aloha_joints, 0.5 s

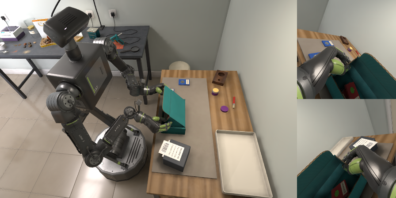R joints 21 24 -59 118 -39 -78 147, 493 -59 921, 79 51 -34, 55 -84 1, 1, tips 16 38 124, 25 55 126, 7 54 126, -10 43 56, -22 41 51. L joints 8 23 -49 124 -51 -85 148, 462 141 924, 91 -28 -31, -29 -96 0, 0, tips 16 -39 124, 24 -55 126, 6 -55 125, -10 -43 56, -22 -41 51. Torso joints 425. Base. Camera 607 -579 1764, -24 60 -76, 96 27 -9
[0.136, 0.407, -0.858, 2.159, -0.882, -1.482, 2.580, 0.00, 0.016, -0.039, 0.124, 0.024, -0.055, 0.126, 0.006, -0.055, 0.125, -0.010, -0.043, 0.056, -0.022, -0.041, 0.051, 0.363, 0.421, -1.030, 2.057, -0.672, -1.354, 2.560, 0.02, 0.016, 0.038, 0.124, 0.025, 0.055, 0.126, 0.007, 0.054, 0.126, -0.010, 0.043, 0.056, -0.022, 0.041, 0.051, 0.425, 0.000, 0.000, 0.000]

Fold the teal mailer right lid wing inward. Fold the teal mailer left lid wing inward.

[0.141, 0.405, -0.860, 2.149, -0.873, -1.475, 2.575, 0.00, 0.016, -0.051, 0.121, 0.022, -0.047, 0.123, 0.006, -0.049, 0.122, -0.010, -0.043, 0.056, -0.021, -0.041, 0.052, 0.383, 0.505, -1.066, 2.149, -0.632, -1.336, 2.487, 0.31, 0.016, 0.026, 0.124, 0.024, 0.072, 0.125, 0.007, 0.069, 0.125, -0.010, 0.041, 0.060, -0.022, 0.039, 0.056, 0.424, 0.000, 0.000, 0.000]
